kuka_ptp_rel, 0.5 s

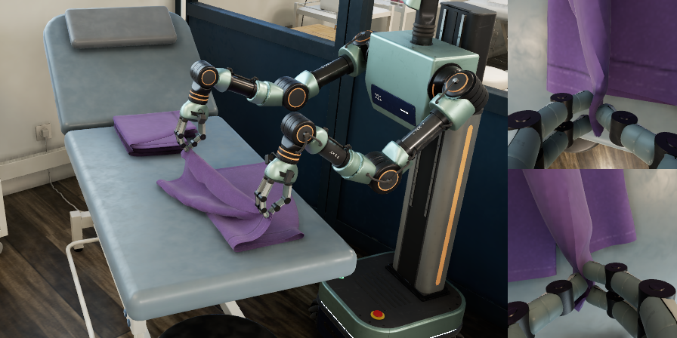R joints 62 -3 51 -1 -99 2, 729 -212 120, 24 0 -97, 97 0 24, 0, tips 0 -12 145, 12 0 145, -12 1 145. L joints 42 -4 85 -4 -109 0, 652 210 101, 31 0 -95, -95 0 -31, 1, tips 0 12 145, 12 -7 148, -12 -6 147. Torso joints 539. Base. Camera 1330 1496 913, -40 -81 -43, -91 42 5

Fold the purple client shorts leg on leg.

R: PTP_REL {A1 -0.10, A2 0.06, A3 0.14, A4 0.01, A5 -0.02, A6 -0.05}
L: PTP_REL {A1 -0.06, A2 0.05, A3 0.14, A4 0.07, A5 -0.05, A6 0.00}
L: GRIP(0.0)
SET_base({forward 0.3, left -0.3, turn_left 0.00})
